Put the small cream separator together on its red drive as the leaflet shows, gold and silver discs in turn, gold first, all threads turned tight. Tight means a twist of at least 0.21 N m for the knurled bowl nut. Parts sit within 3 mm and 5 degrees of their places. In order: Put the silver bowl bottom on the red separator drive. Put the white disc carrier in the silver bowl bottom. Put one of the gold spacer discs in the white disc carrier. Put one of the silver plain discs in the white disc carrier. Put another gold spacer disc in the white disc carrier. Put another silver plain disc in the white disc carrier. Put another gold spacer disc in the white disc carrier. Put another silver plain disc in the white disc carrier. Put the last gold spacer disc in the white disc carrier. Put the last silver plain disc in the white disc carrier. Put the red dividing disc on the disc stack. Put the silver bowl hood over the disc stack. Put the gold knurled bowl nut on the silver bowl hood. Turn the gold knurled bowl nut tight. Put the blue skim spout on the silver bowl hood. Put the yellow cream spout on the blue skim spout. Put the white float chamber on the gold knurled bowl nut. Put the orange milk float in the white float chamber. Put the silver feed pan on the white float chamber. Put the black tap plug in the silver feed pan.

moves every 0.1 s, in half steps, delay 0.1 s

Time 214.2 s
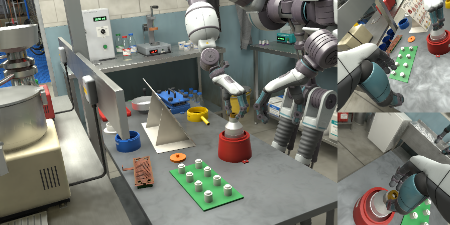C520 R560627595501600498564498424036t522530653i533586655m509586655e534482681 L581602507500600500590500456069t521487653i534398655m509397655e709534522

R496500500500420500500e493542476
R501500498500404500500e478570481
R502502496502394501500e470594484
R497502496502392501500e471610482
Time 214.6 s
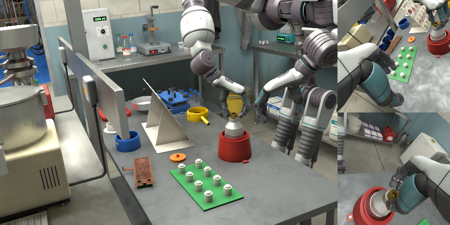C520 R559627596502600498597498475035t522530654i533586655m509586655e533490676 L580601507500600500590500456069t521487653i534398655m509397655e709534522

R496504498502390501500e478618477
R496500498501390503500e488618473
R499502497501390503500e497618469
R502502496501390503500e506614469
